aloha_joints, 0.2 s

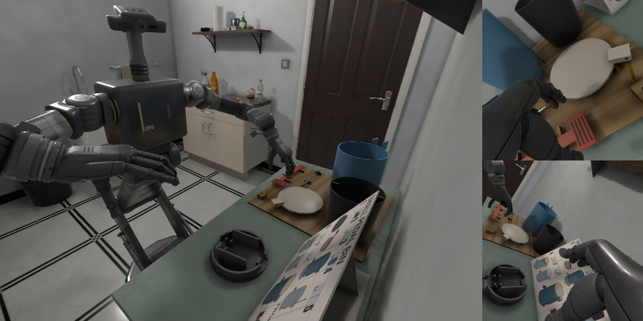R joints 78 65 -54 80 129 -73 -53, 509 -313 1141, 17 39 -91, 37 83 42, 96, tips 15 -12 123, 21 106 124, 4 106 125, -13 107 122, -28 104 102. L joints 30 65 -34 118 47 -67 40, 451 317 904, 0 -1 -100, -100 5 0, 75, tips 15 -2 125, 24 -92 126, 6 -92 125, -10 -40 66, -21 -39 59. Torso joints 311. Base. Camera 871 -477 1383, -56 70 -44, 78 63 1
[0.522, 1.137, -0.593, 2.054, 0.815, -1.175, 0.696, 0.78, 0.015, -0.002, 0.125, 0.024, -0.092, 0.126, 0.006, -0.092, 0.125, -0.010, -0.040, 0.066, -0.021, -0.039, 0.059, 1.354, 1.134, -0.937, 1.388, 2.246, -1.278, -0.926, 1.00, 0.015, -0.012, 0.123, 0.021, 0.106, 0.124, 0.004, 0.106, 0.125, -0.013, 0.107, 0.122, -0.028, 0.104, 0.102, 0.311, 0.000, 0.000, 0.000]

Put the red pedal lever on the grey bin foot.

[0.498, 1.132, -0.635, 2.030, 0.762, -1.118, 0.712, 0.78, 0.015, -0.002, 0.125, 0.024, -0.092, 0.126, 0.007, -0.092, 0.125, -0.010, -0.041, 0.066, -0.021, -0.039, 0.060, 1.356, 1.133, -0.937, 1.388, 2.246, -1.279, -0.925, 1.00, 0.015, -0.012, 0.123, 0.021, 0.106, 0.124, 0.004, 0.106, 0.125, -0.013, 0.107, 0.122, -0.028, 0.104, 0.102, 0.310, 0.000, 0.000, 0.000]
